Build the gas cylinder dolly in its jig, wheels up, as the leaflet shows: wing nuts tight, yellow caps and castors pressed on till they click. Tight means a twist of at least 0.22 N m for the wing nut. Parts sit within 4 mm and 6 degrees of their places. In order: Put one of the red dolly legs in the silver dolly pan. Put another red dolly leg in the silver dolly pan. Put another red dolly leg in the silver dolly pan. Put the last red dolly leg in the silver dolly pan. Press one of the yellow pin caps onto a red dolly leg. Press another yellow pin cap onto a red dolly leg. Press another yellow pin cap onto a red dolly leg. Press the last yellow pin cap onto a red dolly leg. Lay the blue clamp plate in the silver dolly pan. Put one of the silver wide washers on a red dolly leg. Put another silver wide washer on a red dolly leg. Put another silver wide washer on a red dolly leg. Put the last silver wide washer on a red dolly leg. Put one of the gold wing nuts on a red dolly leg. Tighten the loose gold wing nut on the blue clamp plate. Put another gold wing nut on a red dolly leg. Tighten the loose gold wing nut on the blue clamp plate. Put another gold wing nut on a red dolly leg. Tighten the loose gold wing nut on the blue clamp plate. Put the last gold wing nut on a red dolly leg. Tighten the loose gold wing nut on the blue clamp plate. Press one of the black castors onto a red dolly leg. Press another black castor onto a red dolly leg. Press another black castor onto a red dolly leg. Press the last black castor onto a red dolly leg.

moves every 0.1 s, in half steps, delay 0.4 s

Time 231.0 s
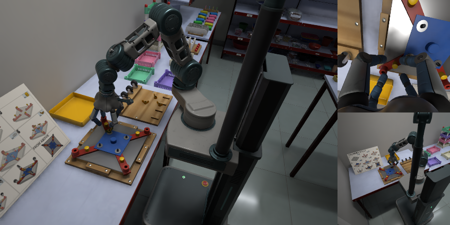C539 R449667440491599510422499437057t500462658i532500656m500538658r462500657e506559461

R452500518i508500502
R467502541
R493500551
R519502546i496500499
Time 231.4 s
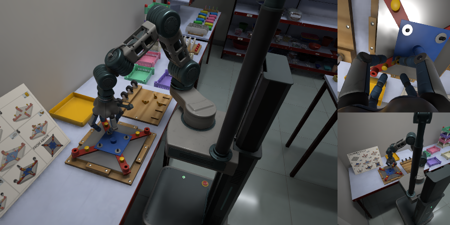C539 R448667432492599510423500436057t500462658i534500657m500538658r462500657e503560456

R541502531i493500499
R554502510i494500499
R552502484i494500499e532494500
R536504463
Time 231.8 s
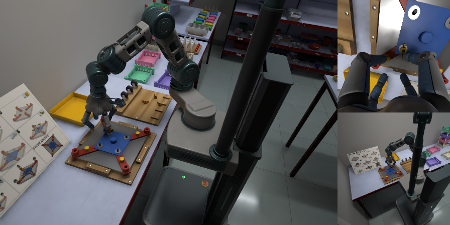C539 R441667437492599510423500436057t500462658i546500659m500538658r462500657e499561458

R507502449
R481502450i507500501
R460502469i509500502
R451500489i513500503
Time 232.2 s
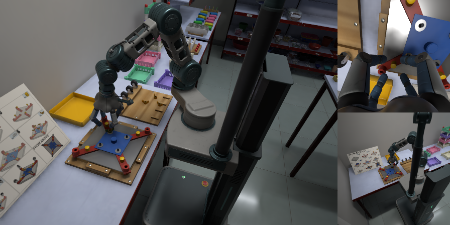C539 R449667440491599510422499437057t500462658i533500656m500538658r462500657e506559461

R451500511i516500504
R456502524i514500504
R478506530i509500503
R503510531i502500502
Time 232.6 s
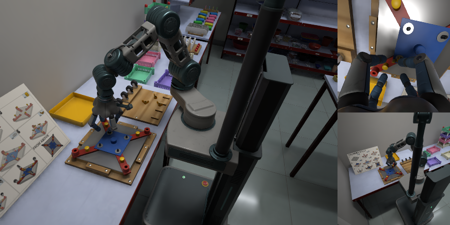C539 R448668433493599511422501437057t500462658i528500654m500538658r462500657e502561456

R532510521i496500501
R551508507i493500500
R547508480i495500500
R537508465i499500501
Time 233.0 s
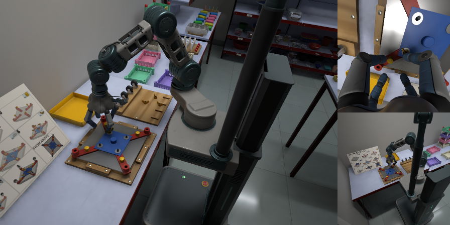C539 R443666438494599509424501435057t500462658i548500658m500538658r462500657e500561459

R516504459
R489502461i512500503
R465502474i516500504
R453502499i509500502
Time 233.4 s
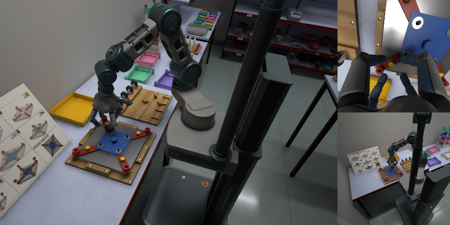C539 R448667438490599509422498438057t500462658i534500657m500538658r462500657e505559460

R461500528i501500500
R481500544i498500499
R507500548e520498527
R530500540
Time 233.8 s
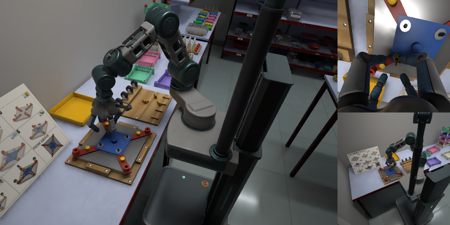C539 R447668431492599510423500437057t500462658i538500658m500538658r462500657e501561456

R546500520i496500499
R551502496i496500499
R541502471
R523502453
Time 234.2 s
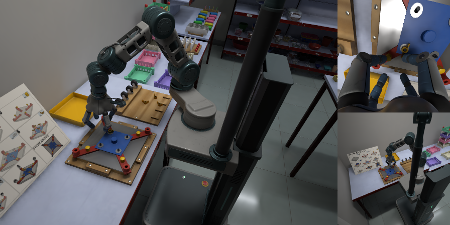C539 R442668438492599510423500436057t500462658i541500658m500538658r462500657e500562459

R494502448i506500501
R478502453499496497500i509500502
R487506467493484495500i512500503
R504508478488474493500i516500504
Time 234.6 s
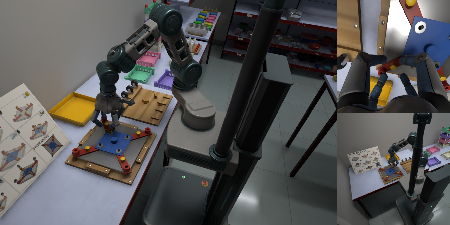C539 R450668439491599510422500437057t500462658i532500656m500538658r462500657e506560460

R514516480485468490500i520500506
R518522481487468489500i522500506
R511514494493480491500i503500501
R504504501i496500499
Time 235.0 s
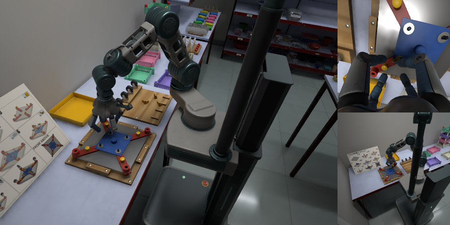C539 R449669432494599509425501434057t500462658i525500653m500538658r462500657e502561457

Ri494500499
R500500500
Rt500502500m500498500r501500500
Rt500505500i494500500m500495500r505500500
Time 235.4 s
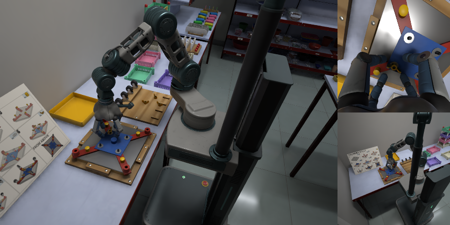C539 R452672429500600501440500420057t500462658i544500659m500538658r462500657e501562458

Rt500505500m500495500
Rt500505500i495500500m500495500r505500500
Rt500505500i494500500m500495500r505500500
Rt500505500i495500500m500495500r505500500
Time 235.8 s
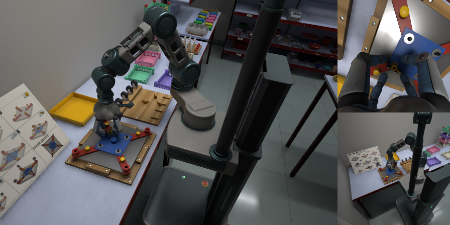C539 R452672429500600500440500420056t500463658i539500658m500538658r462500657e501562458

Rt500505500i495500500m500495500r505500500
Rt500505500i495500500m500495500r505500500
Rt500501500i495500500m500495500r505500500
Ri495500500m500495500r505500500
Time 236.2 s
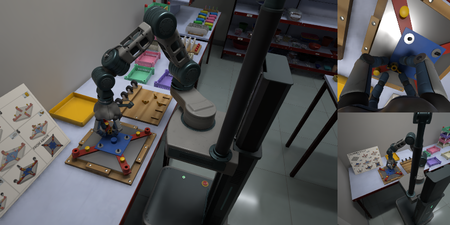C539 R452672429500600500440500420043t500470658i532500658m500532658r468500657e501562458

Ri495500500m500495500r505500500
Ri495500500m500495500r505500500
Ri495500500m500495500r505500500
Ri494500500m500499500r505500500
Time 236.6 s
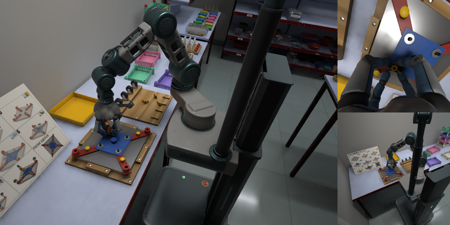C539 R452672429500600500440500420034t500473658i526500658m500526658r474500657e501562458

Ri494500500r505500500
Ri497500499r505500500
Ri500500499r505500500
Rr505500500
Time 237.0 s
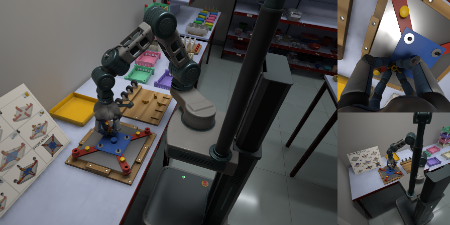C539 R452672429500600500440500420031t500472658i520500658m500522658r480500657e501562458

Rr505500500
Rt500505498i494500497m500494497r504500497
Rt500510496i485500493m500486493r511500493
Rt500512495i482500491m500482492r515500491
